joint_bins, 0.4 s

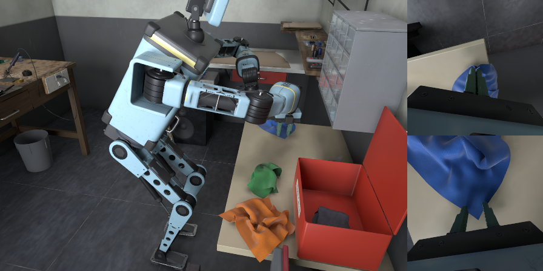R joints 110 -4 -92 65 -96 78 -34, 520 105 17, -4 12 -99, 97 24 -1, 34. L joints 111 64 -101 139 59 -71 53, 386 223 32, 23 -12 -96, 47 88 0, 2. Torso joints 339. Base. Camera 430 -1146 672, -19 85 -49, 97 22 0

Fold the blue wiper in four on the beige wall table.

128 126 126 125 127 129 128 79 128 128 128 128 128 128 128 2 128 128 128 128
